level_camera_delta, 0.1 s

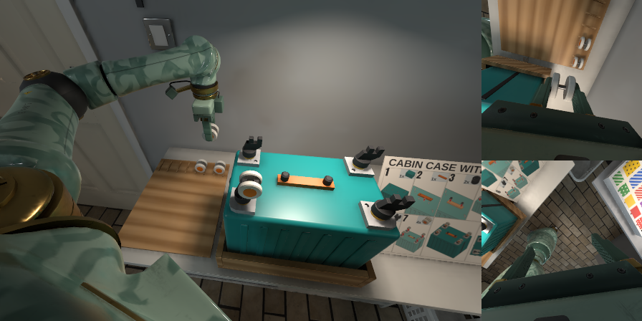R 515 124 -56, 0 100 0, 79 0 -62, 110. L -92 357 478, 0 100 0, 9 0 100, 37. Base. Head 38 45. Camera 625, 0 71 71, 100 0 0

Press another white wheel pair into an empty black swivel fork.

R500500500500500500500 L533456483500499500490 B500500500
